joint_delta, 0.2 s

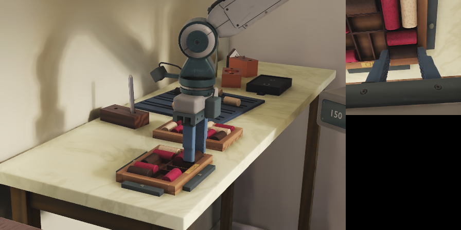R joints -26 54 -48 95 48 54 21, 605 -62 855, 0 0 -100, -88 -47 0, 43. Torso joints 512. Base. Camera 1238 739 1248, -56 -77 -30, -81 58 2

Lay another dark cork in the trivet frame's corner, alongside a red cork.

R501502502500501498499510 B500500500
